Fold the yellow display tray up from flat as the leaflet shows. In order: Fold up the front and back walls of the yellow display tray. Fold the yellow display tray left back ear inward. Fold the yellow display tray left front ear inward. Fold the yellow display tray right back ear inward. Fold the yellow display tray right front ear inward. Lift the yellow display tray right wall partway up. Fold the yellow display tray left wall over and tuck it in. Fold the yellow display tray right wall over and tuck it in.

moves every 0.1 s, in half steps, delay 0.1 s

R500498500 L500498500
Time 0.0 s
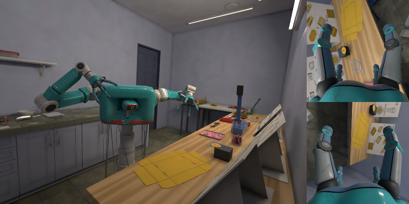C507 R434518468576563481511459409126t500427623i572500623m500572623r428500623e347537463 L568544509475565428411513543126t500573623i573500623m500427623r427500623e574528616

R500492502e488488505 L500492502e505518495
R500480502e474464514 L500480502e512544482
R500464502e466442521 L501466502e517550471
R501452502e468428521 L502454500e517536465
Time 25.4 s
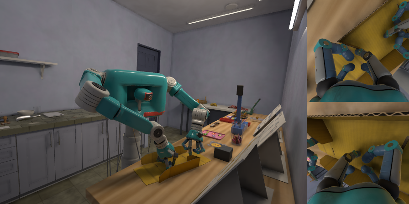C507 R528598417544586525412537530006t500500623i520500591m500519591r480500591e446515383 L552590419480593470424466445005t500499623i519500591m500481591r481500591e590547502

Rt500499501 L494496472
L501498502t500501500
L504498528501498502500
L516500545502492509500
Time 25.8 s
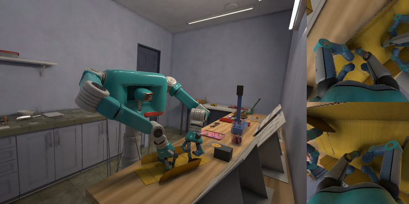C507 R528598417544586525412537530006t500500623i520500591m500519591r480500591e446515383 L551589419481593470423466445006t500500623i519500591m500481591r481500591e590546501

L527500550503484515500
L535498543506478520500
L536496529507476522500t500499500
L536494521504482519500
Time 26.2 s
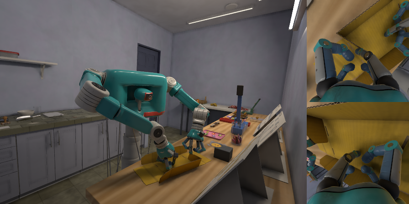C507 R528598417544586525412537530006t500500623i520500591m500519591r480500591e446515383 L557589427474591469435460435006t500501623i519500591m500481591r481500591e594547513

L531490516499492512500
L522490518491508502500
L511492523485522492500
L503494530482528489500
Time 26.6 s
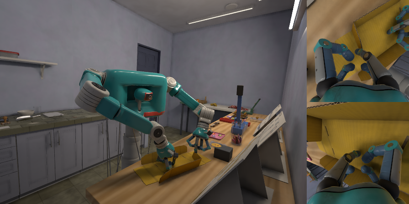C507 R528598417544586525412537530006t500500623i520500591m500519591r480500591e446515383 L563588431469589466438454436005t500500623i519500591m500481591r481500591e597546520

L500494533480528489500
L497496538480528489500
L494496544482528489500
L492498550482526489500
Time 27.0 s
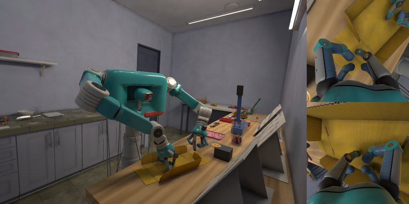C507 R528598417544586525412537530006t500500623i520500591m500519591r480500591e446515383 L562587439468586460423452458005t500500623i519500591m500481591r481500591e599544532

L493500556486522490500
Rt500498500 L488502575491514494500e497488580
L480506590
L463518577
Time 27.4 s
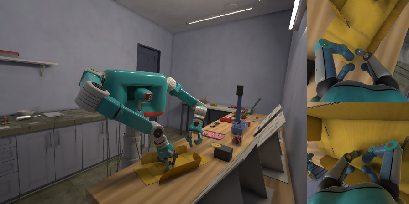C507 R528598417544586525412537530006t500500623i520500591m500519591r480500591e446515383 L560587453468584456416453473005t500500623i519500591m500481591r481500591e598541548

Rt500500501 L452526544
Rt500500501 L460528503
L479524474
R494514499 L503516464
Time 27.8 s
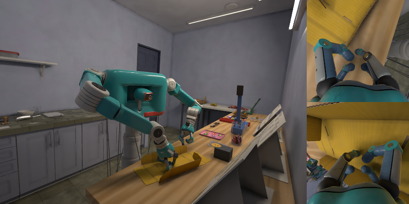C507 R528598417544586525412537530006t500500623i520500591m500519591r480500591e446515383 L551593459467584456416453473005t500500623i519500591m500481591r481500591e594547550

L520504462
L524498459504498501500
Rt500500501 L520496451506494501500
L508490449514488503500
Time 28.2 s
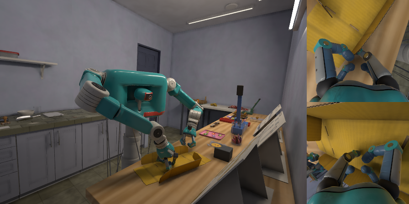C507 R528598417544586525412537530006t500500623i520500591m500519591r480500591e446515383 L555594451467584457416453471005t500499623i519500591m500481591r481500591e595548541

L496484450521480505500t500501500
L482482455526476504500
L471482460528476503500t500501500
L460484468528476503500t500501500
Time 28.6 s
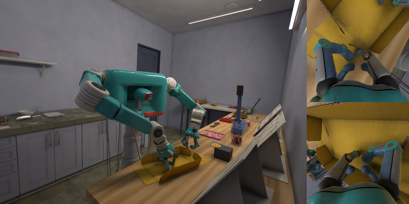C507 R528598417545586525412537530006t500500623i520500591m500519591r480500591e446515383 L553592441470590467423457452005t500500623i519500591m500481591r481500591e594550524

L455488475526478502500
L445492489520482501500
L440494500515488499500
L458496504506494499500
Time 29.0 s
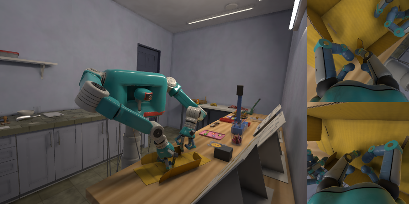C507 R528598417545586525412537530006t500500623i520500591m500519591r480500591e446515383 L541590438474594480433467434005t500500623i519500591m500481591r481500591e589552511

hold
hold
hold
Rt500499500
